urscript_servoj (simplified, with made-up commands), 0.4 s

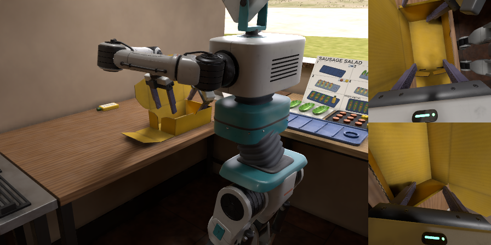R joints 100 31 -121 124 -136 80 30, 487 -156 66, 62 -15 -77, 74 -20 64, 91. L joints 98 34 -100 102 -79 67 -21, 456 55 111, 3 -29 -96, -100 -7 -1, 88. Torso joints 386. Base. Camera -564 927 550, 67 -65 -36, -69 -72 0
right: servoj([1.7409, 0.5456, -2.1087, 2.1727, -2.3783, 1.3966, 0.5257])
right: rq_move(74)
left: servoj([1.7018, 0.5860, -1.7493, 1.7741, -1.3870, 1.1636, -0.3590])
left: rq_move(80)
set_torso([0.386])
set_base([0.000, 0.000, 0.0000])

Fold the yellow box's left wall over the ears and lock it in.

right: servoj([1.7292, 0.5511, -2.1111, 2.1342, -2.3277, 1.3516, 0.4830])
right: rq_move(79)
left: servoj([1.7332, 0.5962, -1.7661, 1.7692, -1.3864, 1.2448, -0.3699])
set_torso([0.385])
